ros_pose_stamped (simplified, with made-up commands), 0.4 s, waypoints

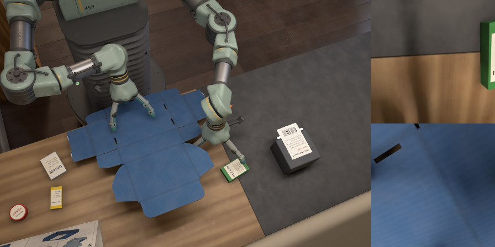R 478 -30 864, 45 0 -89, -45 86 -23, 142, tips 0 -82 146, 71 42 146, -71 41 146. L 696 205 863, 21 4 -98, 84 51 20, 142, tips 0 109 127, 95 -55 129, -95 -55 129. Base. Camera 1010 -113 2024, -34 20 -92, 37 93 6
right_pose: {position: {x: 0.4778, y: -0.0295, z: 0.8642}, orientation: {x: -0.256, y: 0.938, z: -0.060, w: 0.225}}
right_gripper: {position: 0.1421}
right_thumb: {thumb_x: 0.0000, thumb_y: -0.0822, thumb_z: 0.1463}
right_index: {index_x: 0.0714, index_y: 0.0416, index_z: 0.1464}
right_middle: {middle_x: -0.0712, middle_y: 0.0407, middle_z: 0.1460}
left_pose: {position: {x: 0.6958, y: 0.2049, z: 0.8629}, orientation: {x: 0.491, y: 0.865, z: 0.070, w: 0.080}}
left_gripper: {position: 0.1421}
left_thumb: {thumb_x: 0.0000, thumb_y: 0.1088, thumb_z: 0.1272}
left_index: {index_x: 0.0947, index_y: -0.0546, index_z: 0.1292}
left_middle: {middle_x: -0.0954, middle_y: -0.0552, middle_z: 0.1286}
base: {forward: 0.0000, left: 0.0000, turn_left: 0.000}

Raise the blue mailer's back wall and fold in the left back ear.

right_pose: {position: {x: 0.4834, y: -0.0296, z: 0.8550}, orientation: {x: -0.260, y: 0.959, z: -0.027, w: 0.108}}
right_thumb: {thumb_x: 0.0000, thumb_y: -0.0821, thumb_z: 0.1464}
right_index: {index_x: 0.0706, index_y: 0.0414, index_z: 0.1463}
right_middle: {middle_x: -0.0717, middle_y: 0.0411, middle_z: 0.1463}
left_pose: {position: {x: 0.6958, y: 0.2018, z: 0.8654}, orientation: {x: 0.491, y: 0.864, z: 0.070, w: 0.080}}
left_thumb: {thumb_x: 0.0000, thumb_y: 0.1088, thumb_z: 0.1271}
left_index: {index_x: 0.0948, index_y: -0.0551, index_z: 0.1287}
left_middle: {middle_x: -0.0961, middle_y: -0.0557, middle_z: 0.1279}
base: {forward: 0.0000, left: -0.0001, turn_left: 0.000}
